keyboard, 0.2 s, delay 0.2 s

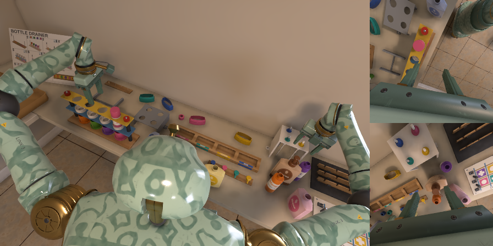R 541 654 495, -1 99 10, 76 7 -65, 62. L -315 570 637, 0 100 0, -24 0 -97, 58. Base. Camera 902, 6 74 67, 100 -8 0

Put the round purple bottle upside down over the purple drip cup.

R> d25 f32 s3 k2 e7 j1
